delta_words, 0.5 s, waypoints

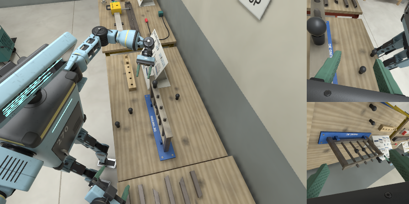R -146 707 130, 13 65 75, -77 -42 49, 110. L -62 791 750, -18 52 -83, -98 -6 17, 60. Base. Camera 1088, 0 82 57, 100 0 0

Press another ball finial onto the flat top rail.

R right 0 L left 64 down 79 near 34 tipaway 32 ccw 10 tipright 1 B500500500
